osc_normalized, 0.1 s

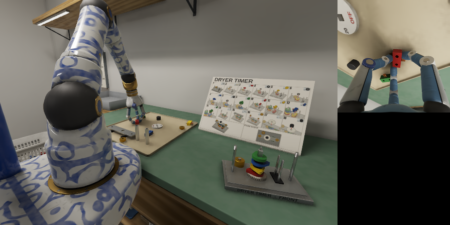R 493 260 24, 15 -5 -99, -29 95 -9, 27, tips 0 -11 146, 24 14 146, -23 13 146. Base. Camera -96 -367 320, 79 55 -29, 57 -82 0

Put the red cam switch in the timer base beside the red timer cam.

[0.000, 0.001, 0.010, 0.000, 0.000, 0.000, 0.82, 0.000, 0.000, 0.000, -0.004, -0.009, -0.002, 0.000, 0.000, 0.000, 0.000, 0.000, 0.000]
